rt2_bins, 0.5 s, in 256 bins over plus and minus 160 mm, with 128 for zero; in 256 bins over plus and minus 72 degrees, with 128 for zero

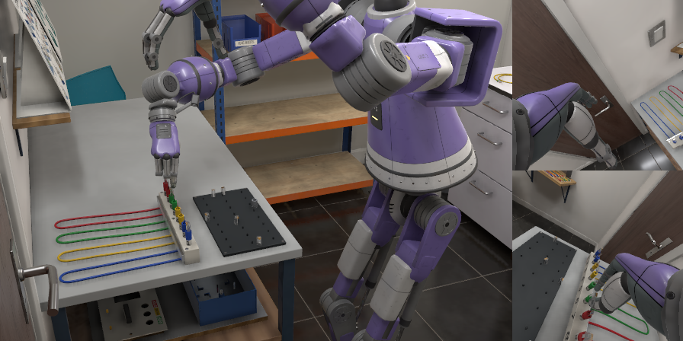R 509 -122 103, 0 -1 -100, 22 98 -1, 6, tips 15 32 124, 15 62 125, 7 44 71, -10 41 65. L 537 210 496, 0 0 -100, -100 0 0, 96, tips 15 12 123, 21 -106 124, 4 -106 125, -13 -107 122. Base. Camera 765 1156 773, -31 -84 -45, -94 35 -1

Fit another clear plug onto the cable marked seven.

0 98 113 126 128 128 61 238 128 128 128 128 128 128 128 128 129 128 128 128 128 128 128 128 128 128 0 128 128 128 128 128 128 128 128 128 128 128 128 128 128 128
